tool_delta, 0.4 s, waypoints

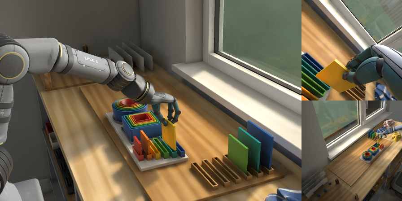R 29 511 1033, 17 98 7, 92 -18 34, 2, tips 12 31 105, 19 45 106, 3 47 105. Base. Camera 651, -2 39 92, 100 4 0

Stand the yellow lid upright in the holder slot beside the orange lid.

R539460500503500500498t502515494i498490496m500495498
